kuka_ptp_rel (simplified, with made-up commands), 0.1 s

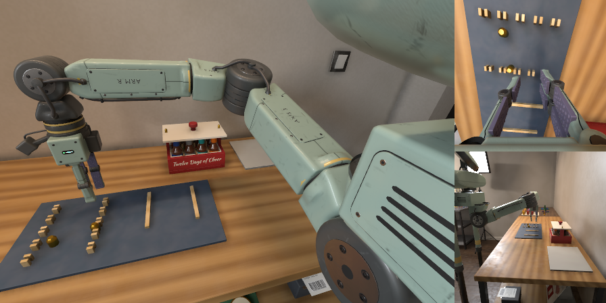R joints -4 109 -89 88 -70 92 -4, 573 421 94, 0 -1 -100, 99 12 0, 35. Torso joints 618. Base. Camera 131 222 418, 83 -24 -50, -26 -97 3

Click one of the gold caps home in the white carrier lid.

PTP_REL {A1 -2.09, A2 -0.17, A3 -0.86, A4 -0.31, A5 -0.06, A6 -1.16, A7 5.40}
